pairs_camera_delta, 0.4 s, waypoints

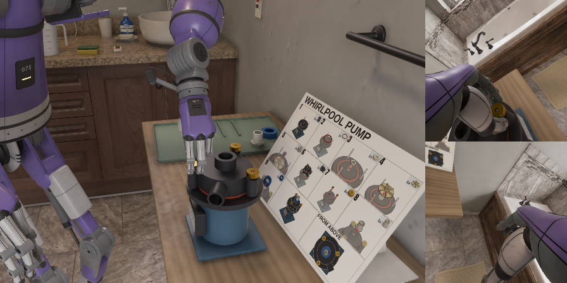R -289 151 526, -1 89 45, 89 21 -40, 96, tips 15 -12 123, 21 106 124, 4 106 125, -13 107 122. L -42 46 781, -1 89 46, -25 -45 86, 27, tips 16 -25 124, 23 -66 125, 6 -67 125, -10 -42 59. Base. Camera 596, 1 -89 -45

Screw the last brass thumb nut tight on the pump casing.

R: position x=+0 y=+0 z=+0 | L: position x=+2 y=-1 z=-1 rotation rx=-0.1 ry=-44.0 rz=-22.9 grip=+2 thumb thumb_x=+0 thumb_y=-1 thumb_z=+0 index index_x=+1 index_y=-2 index_z=+1 middle middle_x=+0 middle_y=-2 middle_z=+1 ring ring_x=+0 ring_y=+1 ring_z=+7 | base forward=+0 left=+0 turn_left=+0.0
